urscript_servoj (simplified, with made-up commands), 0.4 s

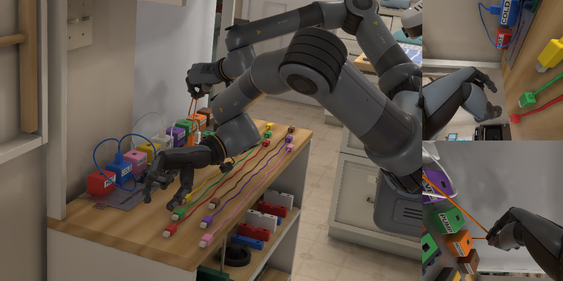R joints 129 69 -125 99 -120 63 -131, 649 -294 114, 21 -64 -74, 97 8 21, 0, tips 14 45 123, 24 50 124, 6 44 68, -13 42 60. L joints 130 60 -128 116 -122 87 -106, 542 279 57, 7 76 -64, -96 -11 -24, 18, tips 16 -22 123, 26 -70 124, 6 -44 75, -13 -40 66. Torso joints 455. Base. Camera 163 1356 607, 24 -91 -34, -96 -28 8
right: servoj([2.2540, 1.2008, -2.1795, 1.7320, -2.0986, 1.0996, -2.2859])
right: rq_move(255)
right: set_thumb([0.014, 0.045, 0.123])
right: set_index([0.024, 0.050, 0.124])
right: set_middle([0.006, 0.044, 0.068])
right: set_ring([-0.013, 0.042, 0.060])
left: servoj([2.2696, 1.0412, -2.2411, 2.0188, -2.1363, 1.5238, -1.8556])
left: rq_move(206)
left: set_thumb([0.016, -0.022, 0.123])
left: set_index([0.026, -0.070, 0.124])
left: set_middle([0.006, -0.044, 0.075])
left: set_ring([-0.013, -0.040, 0.066])
set_torso([0.455])
set_base([0.000, 0.000, 0.0000])

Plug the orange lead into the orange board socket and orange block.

right: servoj([2.2507, 1.3197, -2.1563, 1.6823, -2.1415, 1.0560, -2.4599])
right: set_thumb([0.019, 0.060, 0.117])
right: set_index([0.023, 0.037, 0.118])
right: set_middle([0.006, 0.044, 0.064])
right: set_ring([-0.013, 0.043, 0.058])
left: servoj([2.2732, 1.0399, -2.2386, 2.0183, -2.1324, 1.5268, -1.8592])
left: set_index([0.025, -0.070, 0.124])
set_torso([0.454])
set_base([0.000, 0.000, 0.0013])
